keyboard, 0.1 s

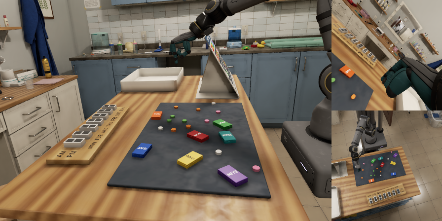R 32 136 905, -21 98 4, -96 -21 19, 0, tips 18 37 68, 15 40 104, 5 37 63. Base. Camera 332, -2 34 94, 100 6 0

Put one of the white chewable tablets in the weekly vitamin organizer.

> a25 f10 s11 j1
